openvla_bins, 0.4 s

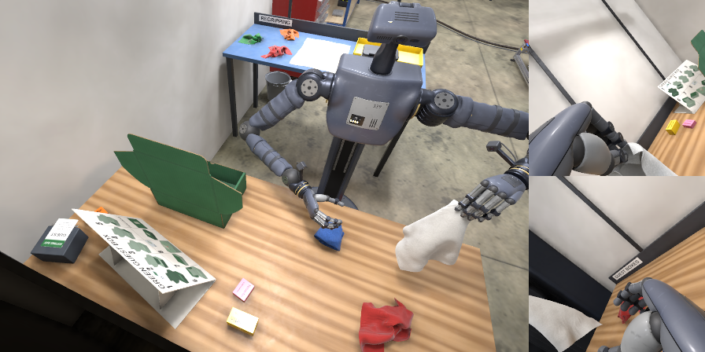R 257 127 901, 95 28 -16, -31 72 -62, 60, tips 15 9 124, 21 85 125, 4 84 125, -12 85 122, -27 86 109. L 512 85 677, -57 71 41, 69 14 71, 0, tips 14 -36 125, 21 -50 126, 2 -50 127, -13 -47 122, -28 -49 109. Base. Camera 962, 2 -65 -76

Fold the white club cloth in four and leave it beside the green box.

128 128 128 128 128 128 160 128 128 128 128 128 128 128 128 128 128 128 128 128 128 128 128 128 128 128 128 128 0 128 128 128 128 128 128 128 128 128 128 128 128 128 128 128 128 128 128
